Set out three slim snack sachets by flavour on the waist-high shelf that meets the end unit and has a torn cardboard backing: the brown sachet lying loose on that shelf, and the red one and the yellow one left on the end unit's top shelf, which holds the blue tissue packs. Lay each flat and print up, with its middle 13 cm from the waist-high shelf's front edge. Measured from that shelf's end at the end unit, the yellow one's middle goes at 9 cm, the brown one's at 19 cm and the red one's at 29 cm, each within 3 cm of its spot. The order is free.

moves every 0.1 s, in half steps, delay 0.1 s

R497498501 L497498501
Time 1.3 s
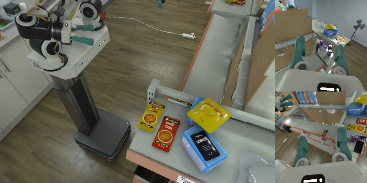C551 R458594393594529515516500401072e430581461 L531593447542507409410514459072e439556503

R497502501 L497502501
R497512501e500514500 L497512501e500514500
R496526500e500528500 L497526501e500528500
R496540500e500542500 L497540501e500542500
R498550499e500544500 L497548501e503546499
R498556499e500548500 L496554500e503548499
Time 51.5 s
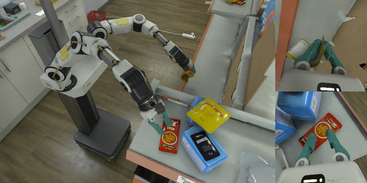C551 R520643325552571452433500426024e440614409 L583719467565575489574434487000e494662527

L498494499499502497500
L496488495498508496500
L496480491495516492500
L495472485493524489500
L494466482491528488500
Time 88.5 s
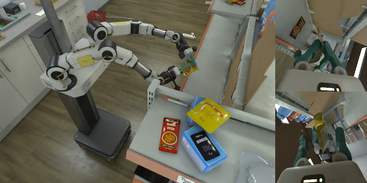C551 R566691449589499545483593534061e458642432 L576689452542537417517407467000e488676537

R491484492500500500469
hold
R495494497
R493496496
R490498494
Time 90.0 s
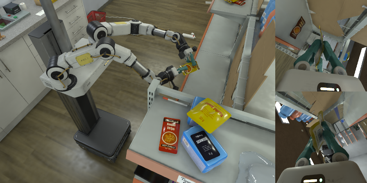C551 R563689447589500545483593534008e456638431 L576689452542537417517407467000e488676537

R497496501
hold
hold
hold
hold
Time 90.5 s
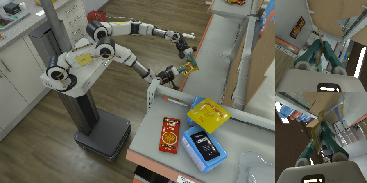C551 R563689447589500545483593534001e456638431 L576689452542537417517407467000e488676537

hold
hold
hold
hold
hold
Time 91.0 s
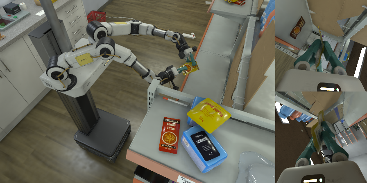C551 R563689447589500545483593534001e456638431 L576689452542537417517407467000e488676537

hold
hold
R497498498
hold
hold
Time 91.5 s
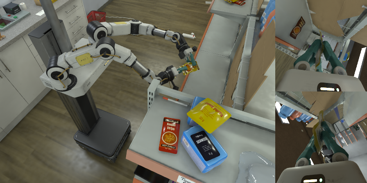C551 R563689447589500545483593534001e456638431 L576689452542537417517407467000e488676537

hold
hold
L496498500500500500510
R496496500 L496498500500500500503
R494496499499500497500
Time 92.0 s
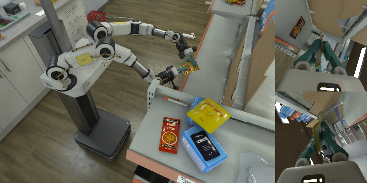C551 R563689447589500545483593534001e457638431 L576689452542537417517407467001e488676537

L497496498
hold
R490498496
R485498493
R481496493
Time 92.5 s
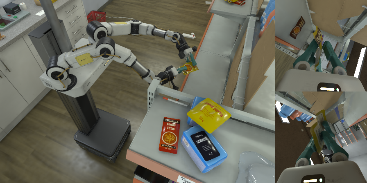C551 R563689447589499545484593533001e456637431 L576689452542537417517407467008e488676537

R484496492
R487498494
hold
hold
L498498499500500500492
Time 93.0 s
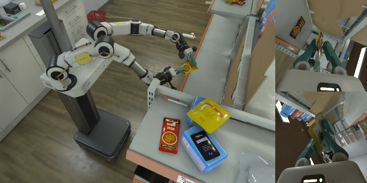C551 R560688445589499545484593533001e456635431 L575689452542537417517407467008e488676537

hold
hold
hold
L496498500
hold
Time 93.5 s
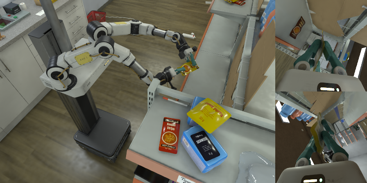C551 R560689445589499545484593533001e456635431 L576689452542537417517407467000e488676537

hold
hold
hold
hold
hold
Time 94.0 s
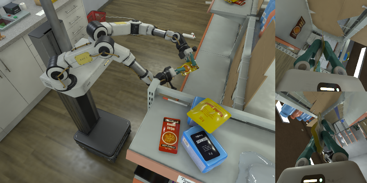C551 R560689445589499545484593533001e456635431 L576689452542537417517407467001e488676537

hold
hold
hold
hold
hold
hold
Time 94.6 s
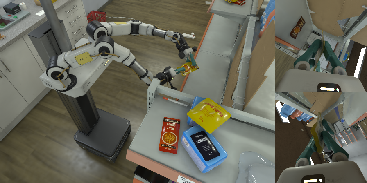C551 R560689445589499545484593533001e456635431 L576689452542537417517407467001e488676537

hold
hold
hold
hold
hold
hold
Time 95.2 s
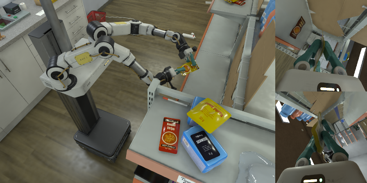C551 R560689445589499545484593533001e456635431 L576689452542537417517407467001e488676537

hold
hold
hold
hold
hold
